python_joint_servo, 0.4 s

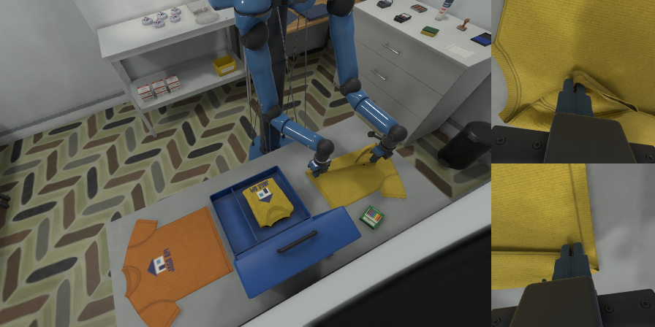R joints -13 11 87 0 -98 17, 495 -119 806, 0 0 -100, -7 -100 0, 3. L joints -4 28 63 0 -96 0, 582 184 813, -8 1 -100, -6 -100 0, 3. Torso joints 705. Base. Camera 875 -653 1823, -51 21 -83, 48 87 -8
right.servo_j([-0.230, 0.192, 1.524, -0.003, -1.712, 0.295])
right.gripper.move(0.003)
left.servo_j([-0.065, 0.491, 1.098, -0.003, -1.671, 0.003])
left.gripper.move(0.003)
torso.move(0.705)
base.move(0.000, 0.000, 0.000)

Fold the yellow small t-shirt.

right.servo_j([-0.220, 0.201, 1.510, -0.003, -1.709, 0.285])
right.gripper.move(0.024)
left.servo_j([-0.064, 0.529, 1.035, -0.003, -1.646, 0.003])
left.gripper.move(0.021)
